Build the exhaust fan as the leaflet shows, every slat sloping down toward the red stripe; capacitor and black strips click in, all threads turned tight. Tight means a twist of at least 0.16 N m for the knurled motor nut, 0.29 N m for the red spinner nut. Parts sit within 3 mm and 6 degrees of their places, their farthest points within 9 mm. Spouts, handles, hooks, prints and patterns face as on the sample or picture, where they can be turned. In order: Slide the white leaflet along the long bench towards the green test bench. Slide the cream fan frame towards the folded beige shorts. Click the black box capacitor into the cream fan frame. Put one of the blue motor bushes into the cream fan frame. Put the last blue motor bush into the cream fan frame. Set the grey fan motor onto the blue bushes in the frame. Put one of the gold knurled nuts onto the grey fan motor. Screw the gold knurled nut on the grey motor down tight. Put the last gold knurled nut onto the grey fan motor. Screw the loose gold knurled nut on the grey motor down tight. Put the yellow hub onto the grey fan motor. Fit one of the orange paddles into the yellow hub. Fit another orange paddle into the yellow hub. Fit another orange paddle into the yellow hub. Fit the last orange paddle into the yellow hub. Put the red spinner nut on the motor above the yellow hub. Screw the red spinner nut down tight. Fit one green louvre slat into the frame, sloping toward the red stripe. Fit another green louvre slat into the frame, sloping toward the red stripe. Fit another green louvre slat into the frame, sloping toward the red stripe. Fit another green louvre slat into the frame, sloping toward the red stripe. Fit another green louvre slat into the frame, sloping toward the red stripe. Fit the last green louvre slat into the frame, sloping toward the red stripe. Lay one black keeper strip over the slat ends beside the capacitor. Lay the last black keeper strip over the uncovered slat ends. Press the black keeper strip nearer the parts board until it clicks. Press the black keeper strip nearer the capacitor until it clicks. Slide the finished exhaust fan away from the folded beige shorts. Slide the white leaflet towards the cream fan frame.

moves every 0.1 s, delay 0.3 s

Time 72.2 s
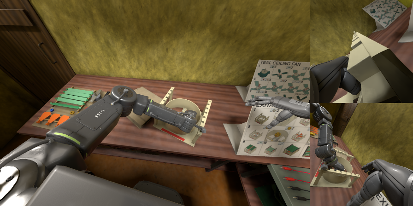C549 R595586307476595517454473585081t513490603i518589604m503590605r489590602l476588586e626560208 L556647338521597512461520410008t508475604i519456604m506453603r491464547l482465543e467579318 E514549

L498503500
hold
L499501500
hold
L498501499
L497500499
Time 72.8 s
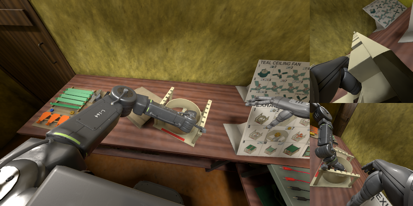C549 R595586307476595517454473585081t513490603i518589604m503590605r489590602l476588586e626560208 L555646338521597512461520410008t508475604i519456604m506453603r491464547l482465543e467579318 E514549

hold
L497500500t510459477i496518490m498518490
L498499501
L498500501
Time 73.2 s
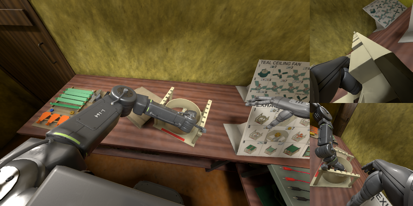C549 R595586307476595517454473585081t513490603i518589604m503590605r489590602l476588586e625560208 L555646338521597512461520410008t508474604i519455604m506452603r491464547l482465543e467578317 E514549

L498502500
hold
hold
L497503500
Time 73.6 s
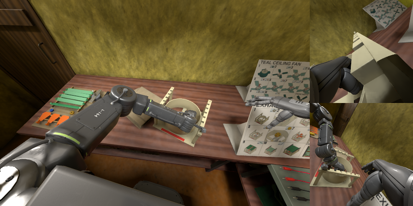C549 R595586307476595517454473585081t513490603i518589604m503590605r489590602l476588586e625560207 L555646338521597512461520410008t508474604i520455604m506452604r491464547l482465543e467578317 E514549

L498503501
L499501501
L499501500
L498501499
L498502499
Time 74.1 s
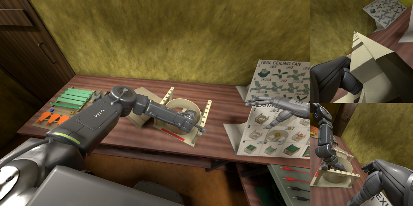C549 R595586307476595517454473585081t513490603i518589604m503590605r489590602l476588586e625560208 L555646338521597512461520410008t508474604i520456604m506452604r491464547l482465543e467579318 E514549

L498503499
hold
L498504499
L499503499
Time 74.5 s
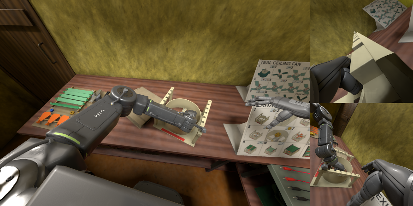C549 R595586307476595517454473585081t513490603i518589604m503590605r489590602l476588586e625560208 L555646338521597512461520410008t508475604i520456604m506453604r491464547l482465543e467579317 E514549

L500502499
L501501499
L500500498
L499500497
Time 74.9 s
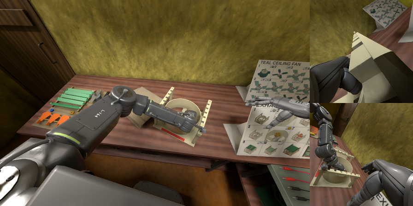C549 R595586307476595517454473585081t513490603i518589604m503590605r489590602l476588586e625560208 L555646338521597512461520410008t508474604i520456604m506452604r491464547l482465543e467579318 E514549

Lt509460478m498518489
hold
hold
hold
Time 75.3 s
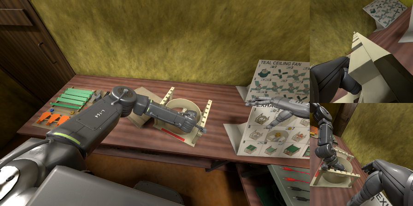C549 R595586307476595517454473585081t513490603i518589604m503590605r489590602l476588586e626560207 L556646338520597512461520410008t508474604i520456604m506452604r491464547l482465543e467579317 E514549

L499503497
L499506497
L499509497
L499511498
